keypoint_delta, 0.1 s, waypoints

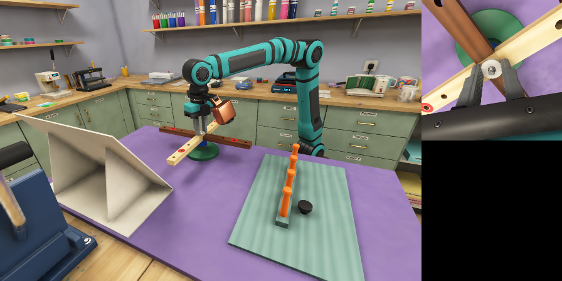R -55 339 727, -1 100 1, 76 0 65, 26. Camera 440, -2 47 88, 100 5 0

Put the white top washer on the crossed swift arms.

R499502501509499504496499493
